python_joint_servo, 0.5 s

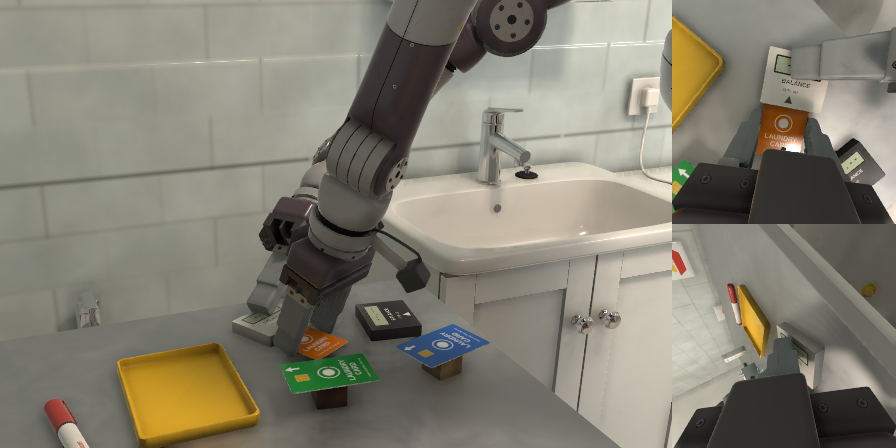R joints -16 87 30 23 89 47 -43, 595 125 908, 21 82 -54, -12 -52 -84, 0. L joints 0 41 69 48 74 8 -95, 533 159 897, 32 -13 -94, -37 -93 0, 53. Torso joints 895. Camera 307 903 1296, 24 -91 -33, -97 -25 1
right.servo_j([-0.275, 1.519, 0.529, 0.395, 1.557, 0.813, -0.744])
right.gripper.move(0.000)
left.servo_j([-0.001, 0.720, 1.197, 0.834, 1.293, 0.136, -1.649])
left.gripper.move(0.053)
torso.move(0.895)

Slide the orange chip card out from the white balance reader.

right.servo_j([-0.277, 1.525, 0.527, 0.395, 1.552, 0.809, -0.741])
left.servo_j([0.021, 0.627, 1.356, 0.773, 1.317, 0.141, -1.697])
left.gripper.move(0.045)
